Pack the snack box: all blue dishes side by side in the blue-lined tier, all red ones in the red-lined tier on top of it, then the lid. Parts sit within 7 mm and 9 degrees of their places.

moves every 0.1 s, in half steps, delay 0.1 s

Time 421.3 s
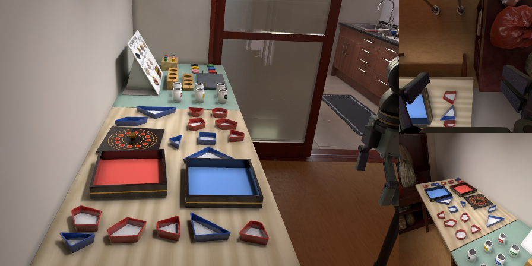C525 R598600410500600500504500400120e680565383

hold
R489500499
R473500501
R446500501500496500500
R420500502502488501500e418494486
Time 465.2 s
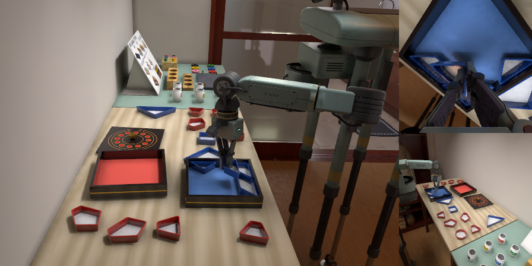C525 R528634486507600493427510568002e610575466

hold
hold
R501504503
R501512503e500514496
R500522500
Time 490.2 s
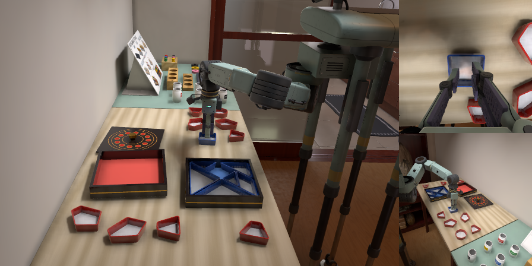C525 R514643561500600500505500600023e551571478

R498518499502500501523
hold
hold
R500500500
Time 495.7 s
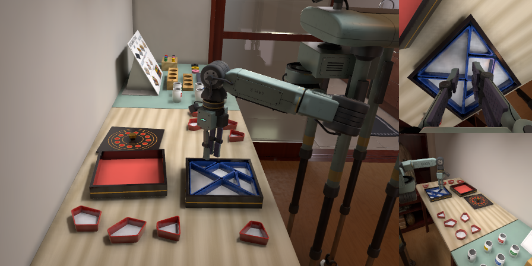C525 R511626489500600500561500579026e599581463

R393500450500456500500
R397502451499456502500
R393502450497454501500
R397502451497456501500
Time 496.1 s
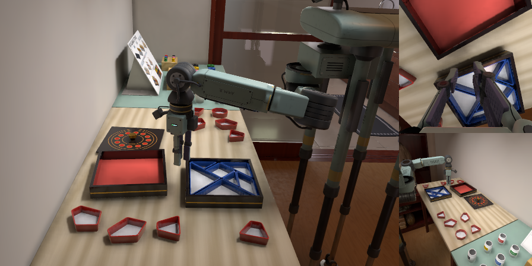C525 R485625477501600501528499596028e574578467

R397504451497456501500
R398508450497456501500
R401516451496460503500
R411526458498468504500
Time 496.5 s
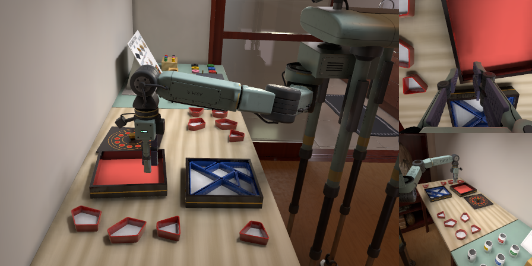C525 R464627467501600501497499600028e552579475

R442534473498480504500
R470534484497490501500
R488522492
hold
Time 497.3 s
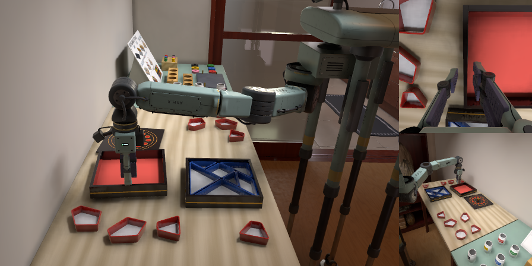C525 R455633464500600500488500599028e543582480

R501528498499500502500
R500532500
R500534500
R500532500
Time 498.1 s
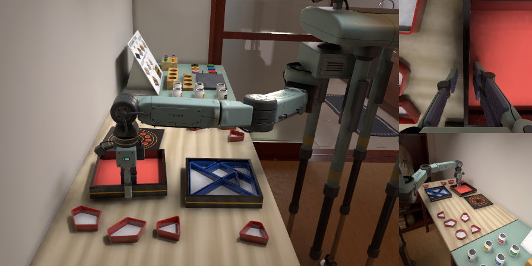C525 R455644463499600500488500599028e545587478

hold
R500500500498500499472
hold
hold
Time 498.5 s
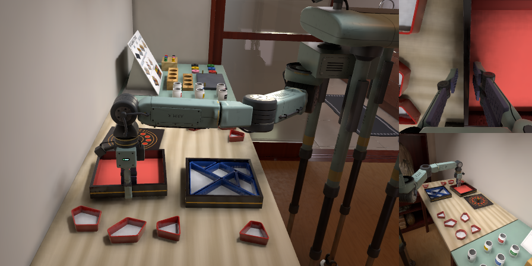C525 R455644463499600499488501599024e544587478

hold
hold
hold
hold
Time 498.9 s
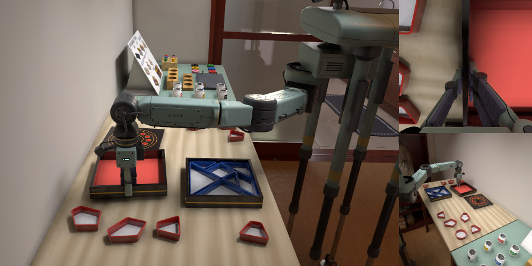C525 R455644463500600499488501599009e544587478

hold
hold
hold
R501480498
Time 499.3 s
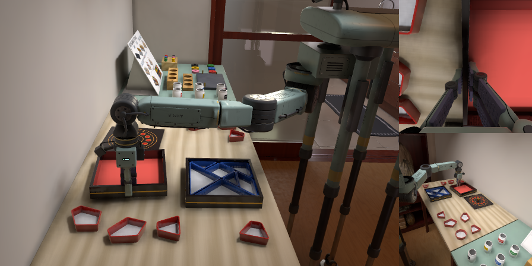C525 R455644463500600499488501599009e544587478

R503460499
R514436498
R531426499504502502500
R560438495
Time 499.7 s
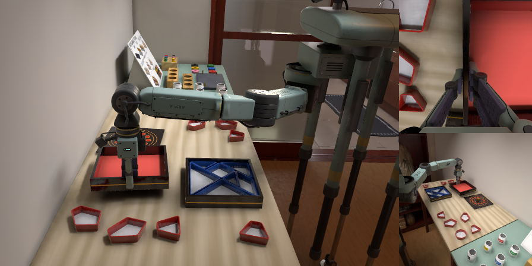C525 R457635463500600497488503599009e546584478

R583464493504502500500
R593482491505504498500
R595490492507504499500e590504463
R594494493
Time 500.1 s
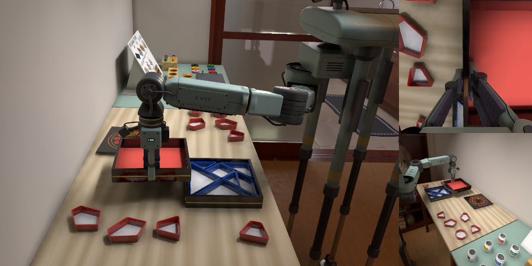C525 R477628461499600498491502600009e567578468

R596498492507502499500
R596498492507504499500
R595498492507504499500
R593498491
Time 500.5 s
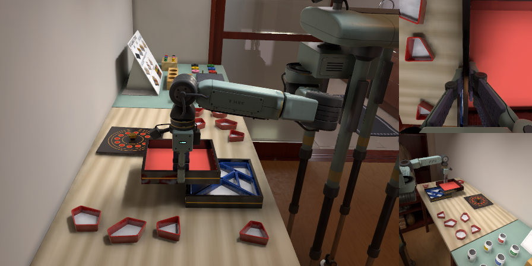C525 R498628459499600499494501600009e588579464

R592498493507502499500
R595498492507504499500
R590502492
R571508494
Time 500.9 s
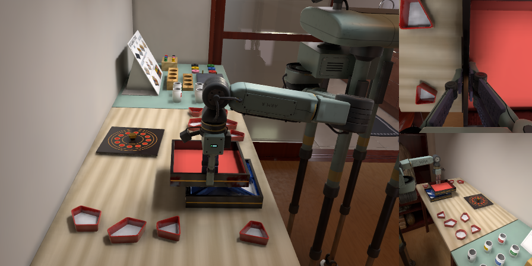C525 R518629456499600500496500600009e607580464

R546512497504500500500
R521508499
hold
hold
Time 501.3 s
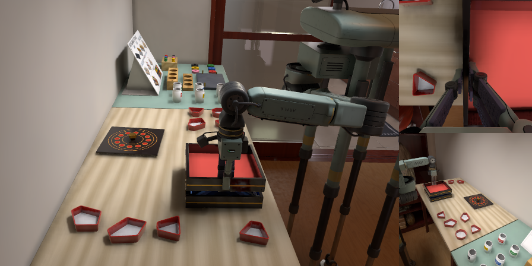C525 R524631456500600501496499600009e613581465

R500504504510500502500
R500510504515502505500
R499512502514500504500
R500510500508500502500
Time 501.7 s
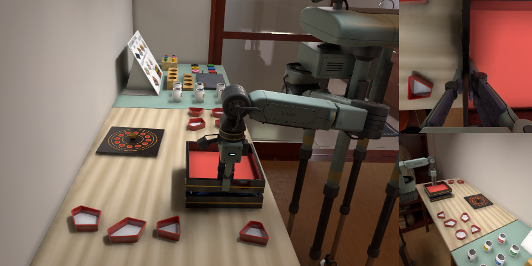C525 R523633456498600507497493600009e614584464

R500506500
R502504501504500500500
hold
R503498499
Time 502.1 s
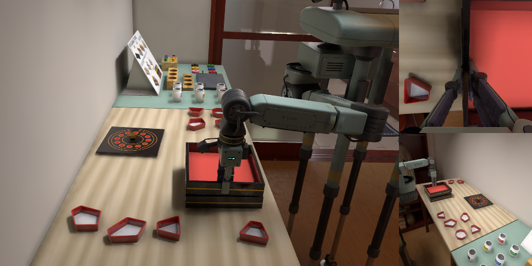C525 R524634456498600508497492600009e614585464

R504496495
R505498494504500500500
hold
R502500501504500497500
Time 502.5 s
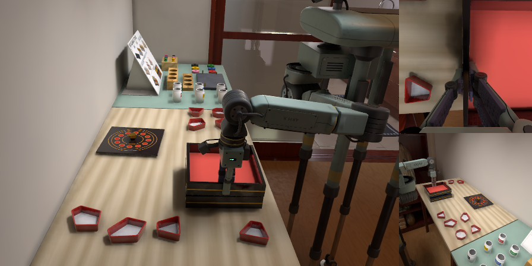C525 R524634455498600508496492600009e614585464

R502502501502500496500
R501504503499500497500
R501504503496500498500
R500502504496500498500
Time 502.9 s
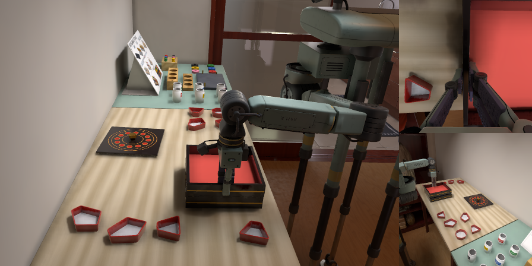C525 R524635456499600505496495600009e614584464

R500500504498500499500
R500500504498500499500
hold
hold
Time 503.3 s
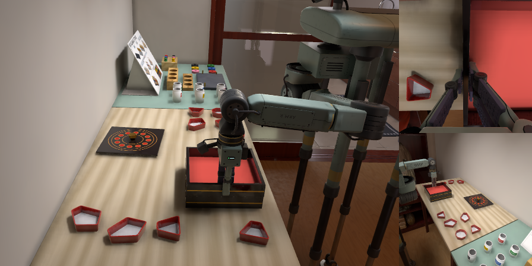C525 R524635456500600502496498600009e614584464

R500496500504500500500
hold
hold
hold
R500500500500500500519
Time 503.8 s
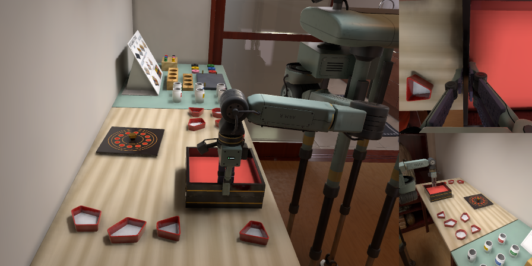C525 R524635456500600503496497600009e614584464

hold
hold
hold
R500500500500500500500
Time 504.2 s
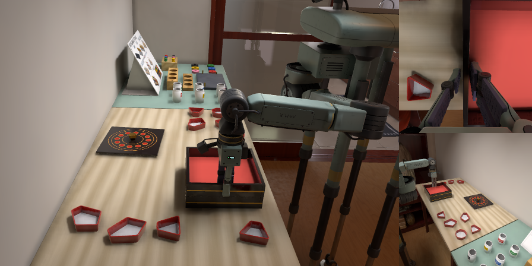C525 R524635456500600502496498600022e614584464

hold
hold
R499486502498500499500
R501468503
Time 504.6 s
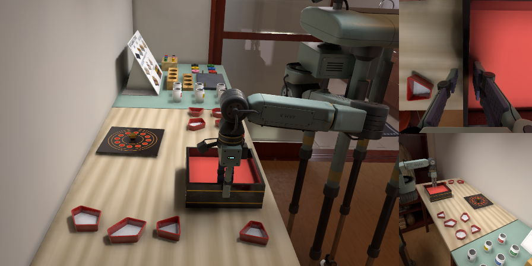C525 R524635456500600502496498600028e613583464

R497438501
R493410497
R461424479498492499500
R421458456494482499490
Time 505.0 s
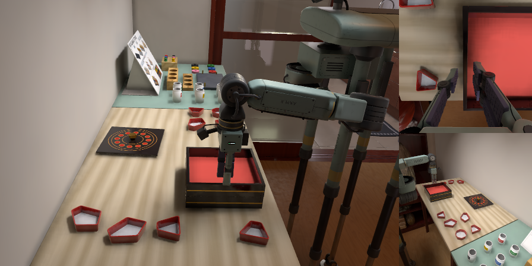C525 R523620456500600501496499600028e609575465

R395490442492474498500
R393510441492470498500
R397528442490468498500
R400546444490468498500
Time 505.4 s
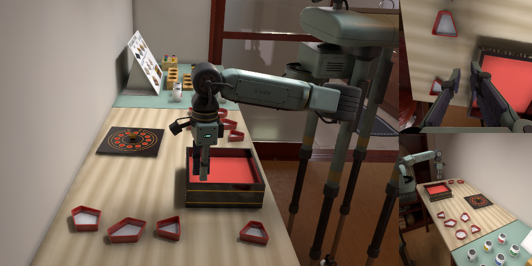C525 R501618444502600497476503597018e584573466

R418568454490470498500
R439586465490472498500
R464580478491480500500
R485562491493490501500
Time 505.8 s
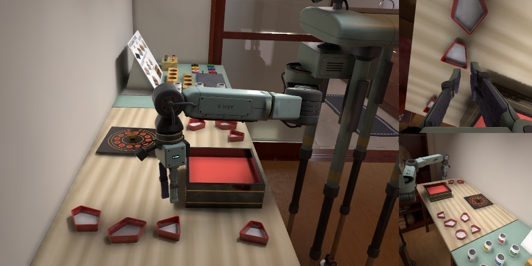C525 R485633435506600492456509590018e567580468

R497534496
R501514498
R500504500500500500500
R500502500
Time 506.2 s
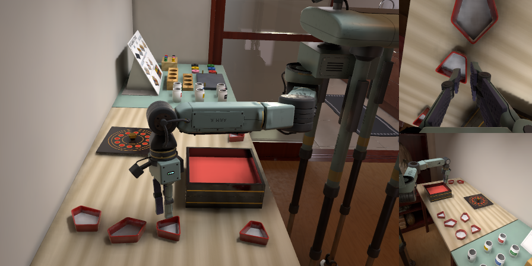C525 R484639435505599490454511588018e567582467

hold
hold
R499506497
R499516497501500503500
R499524497
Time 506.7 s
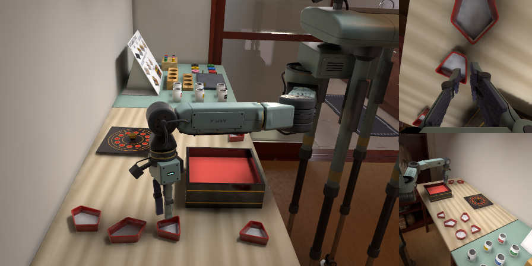C525 R484640434505599490454511588018e567583467

R501526498
R498524499
R500522500
R500514500
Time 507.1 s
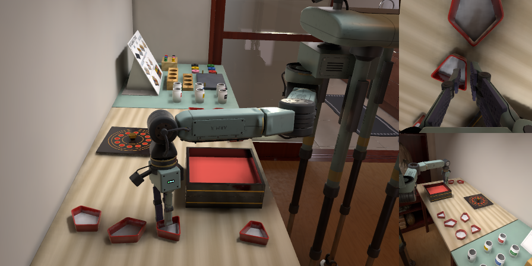C525 R484645434504599491454510588018e568586467

hold
hold
R500498500500500500482
hold
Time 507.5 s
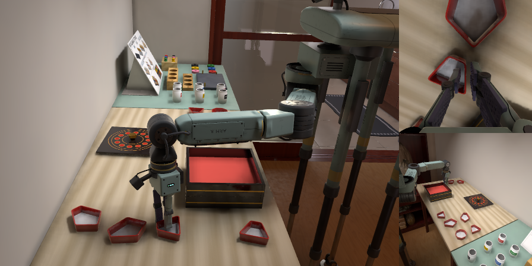C525 R484647434505599491454510588018e568586467

hold
hold
hold
hold
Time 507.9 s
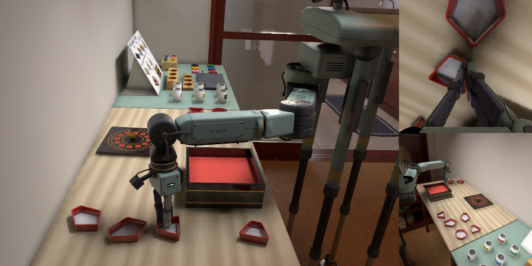C525 R484646434505599491454510588003e568586467

R500482500
R500458500
R500426500
R505406504
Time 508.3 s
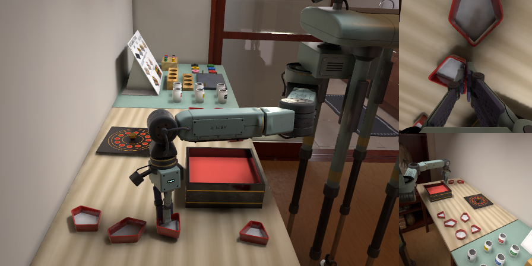C525 R484641434505599491454510588002e567582467

R524404524
R549424547
R568454567502502501500
R580480580503502499500
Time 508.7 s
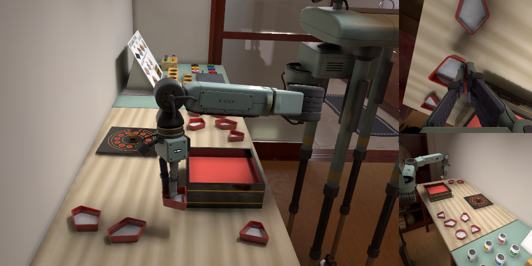C525 R489624439504599490454511588002e574574468

R587494587503502499500e599490491
R586498589504502497500
R585502587504502497500
R587502587504502497500
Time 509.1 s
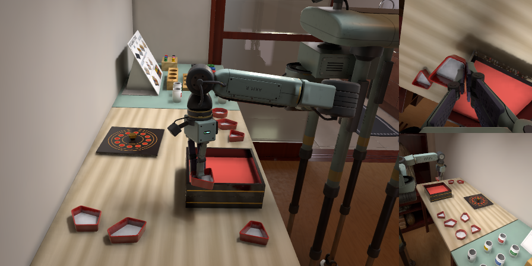C525 R507621457503599490456510589002e595570466

R587502587503502499500
R586502589503502499500
R582502585504502497500
R576506578504502497500
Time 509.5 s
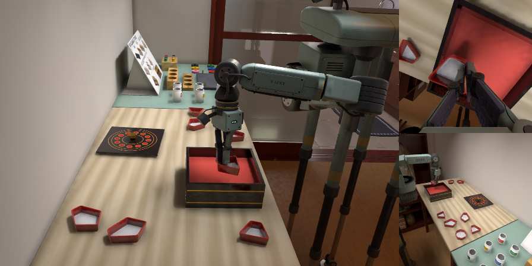C525 R528621478503599490458510590002e617568469

R557512558503502499500
R536516537
R517512519
hold
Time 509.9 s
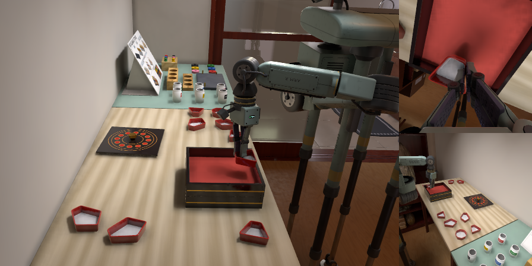C525 R538623488503600491459510591002e624569471

hold
hold
R499504502
R499512502
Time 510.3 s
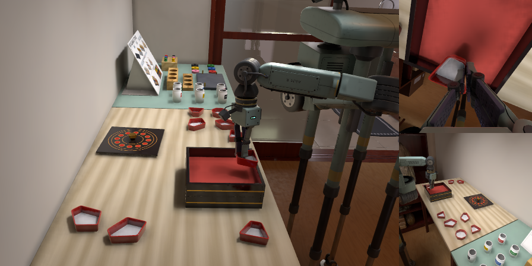C525 R539624489504600492459509591002e624569471

R499522502
R500530500
R500532500
R500532500
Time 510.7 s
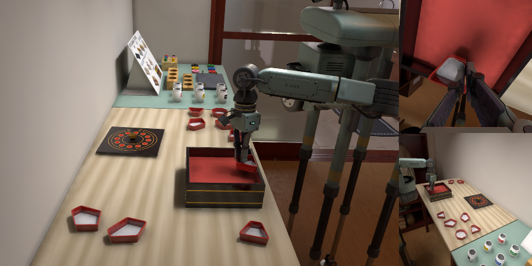C525 R539630489504600492459509591002e624571470

R500528500
R500520500
R500510500
R500504500
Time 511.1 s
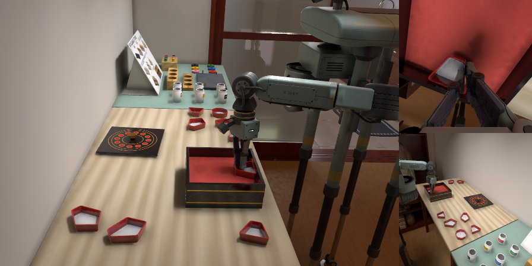C525 R539634489504600492459509591002e624573470

hold
hold
R500500500502500501512
hold
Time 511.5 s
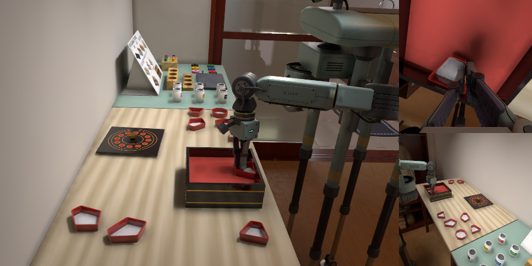C525 R539634489504600491459509591003e624573470

hold
hold
hold
hold
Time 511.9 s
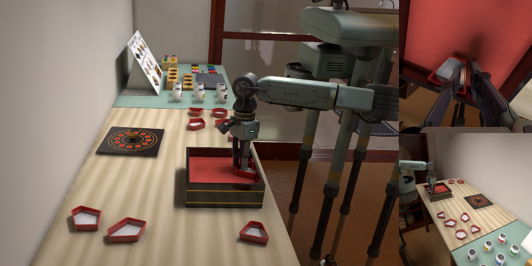C525 R539634489503600492459509591018e624573470

R500498500
R500488500
R500474500
R500456500
R500446500
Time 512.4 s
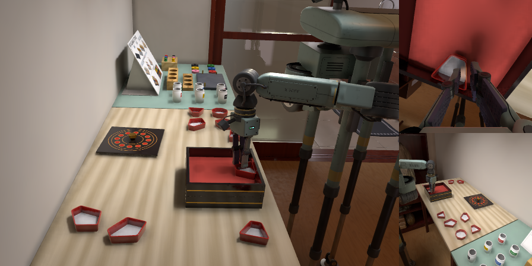C525 R539629489503600492459509591018e624571470

R500452500
R500464500
R500482500
hold
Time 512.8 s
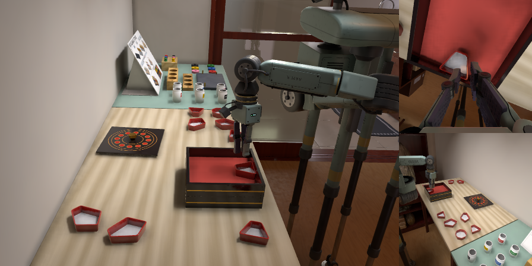C525 R539621489503600492459509591018e624568472

hold
hold
B500501500
B500506500
B500512499
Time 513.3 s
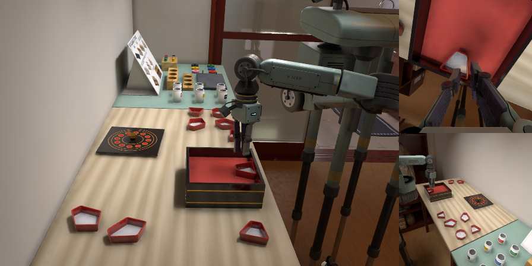C525 R539621488504600492459509591018e624568471

B500518499
B500523499
B501528499
B501533498
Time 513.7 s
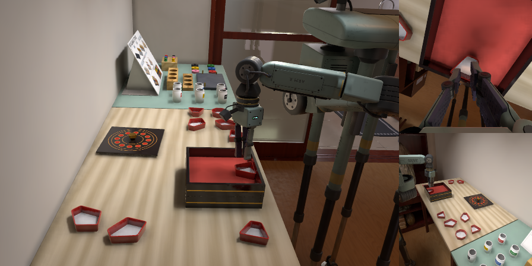C525 R539621481503600492459509591018e624568465

B500536498
B500539498
B501541498
B501542497
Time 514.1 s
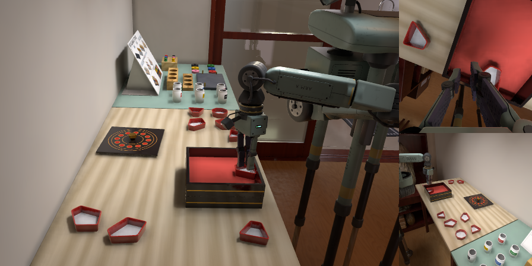C525 R539621463503600492459509591018e624568445

B500541497
B500540498
B501539498
B501536498
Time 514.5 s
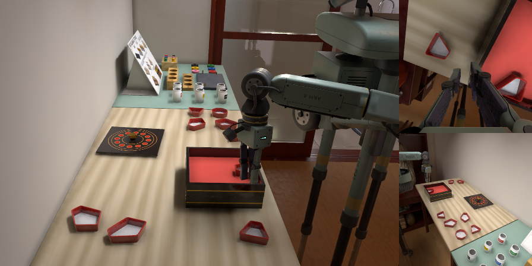C525 R539621446503600492460509591018e624568428

B500532498
B500527498
B500522499
B500517499
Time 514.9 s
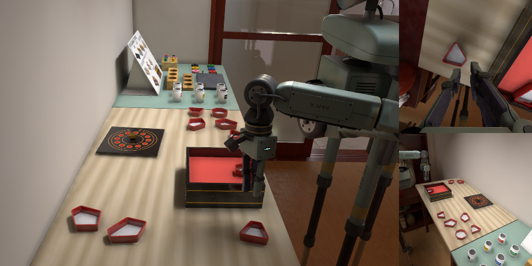C525 R539621435503600492461509592018e624568415

B500511499
B500505500
hold
hold
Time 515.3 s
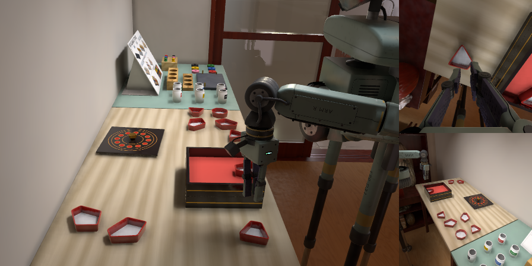C525 R539621432503600492461509592018e624568412

R482500496
R458500491500502500500
R427500486504506502500
R405500482505508503500
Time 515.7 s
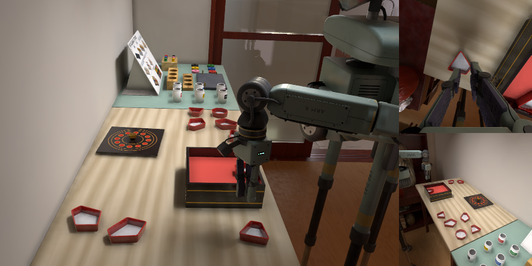C525 R533621431503600492462508592018e620567411

R389500478505510503500
R380500477507514503500
R380502477507514503500
R380504477507514503500
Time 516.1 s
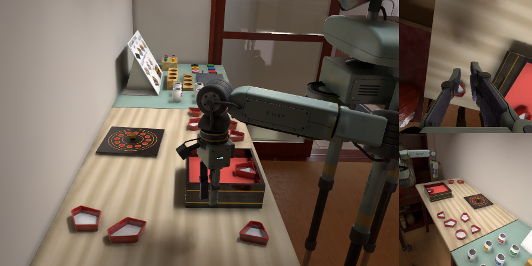C525 R509621426501600498470502595018e599569408

R382508478506514505500
R378512478506516505500
R379522476507516503500
R385532477507514503500
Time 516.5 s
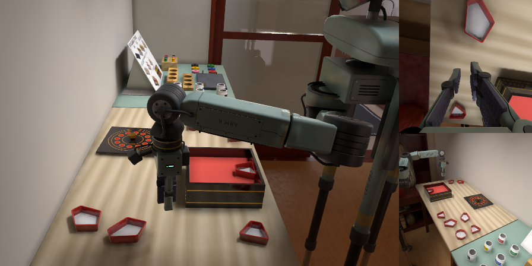C525 R483623422500600504480496598018e575573409

R397550480507512503500
R418564486505510504500
R448562489503506504500
R478546494
